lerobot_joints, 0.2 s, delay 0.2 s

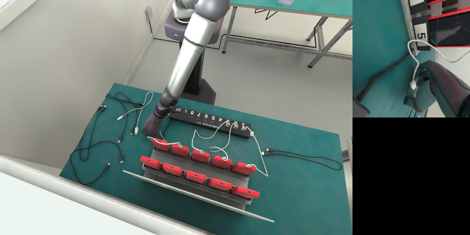R joints -28 69 -29 92 75 -11 -77, 614 -54 3, -5 -62 -78, 98 11 -15, 10, tips 17 29 107, 18 65 108, 6 43 74, -10 40 66, -21 39 59. Torso joints 741. Base. Camera 865 214 754, -42 -18 -89, -29 96 -6
{"j1.pos": -27.6, "j2.pos": 68.6, "j3.pos": -28.5, "j4.pos": 92.2, "j5.pos": 75.4, "j6.pos": -11.4, "j7.pos": -77.2, "grip.pos": 10, "thumb_x.pos": 17.5, "thumb_y.pos": 29.4, "thumb_z.pos": 106.7, "index_x.pos": 17.8, "index_y.pos": 64.9, "index_z.pos": 107.7, "middle_x.pos": 6.4, "middle_y.pos": 43.3, "middle_z.pos": 73.8, "ring_x.pos": -10.0, "ring_y.pos": 40.2, "ring_z.pos": 66.0, "little_x.pos": -21.4, "little_y.pos": 39.1, "little_z.pos": 59.2, "t1.pos": 740.9, "forward.pos": 0.0, "left.pos": 0.0, "turn_left.pos": 0.0}

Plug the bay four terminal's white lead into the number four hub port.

{"j1.pos": -27.5, "j2.pos": 68.6, "j3.pos": -28.5, "j4.pos": 92.3, "j5.pos": 75.2, "j6.pos": -11.4, "j7.pos": -77.1, "grip.pos": 1, "thumb_x.pos": 17.5, "thumb_y.pos": 34.3, "thumb_z.pos": 105.8, "index_x.pos": 19.0, "index_y.pos": 56.0, "index_z.pos": 107.8, "middle_x.pos": 6.4, "middle_y.pos": 43.3, "middle_z.pos": 73.7, "ring_x.pos": -10.1, "ring_y.pos": 40.2, "ring_z.pos": 65.8, "little_x.pos": -20.7, "little_y.pos": 38.4, "little_z.pos": 58.6, "t1.pos": 740.9, "forward.pos": 0.2, "left.pos": -0.1, "turn_left.pos": 0.0}
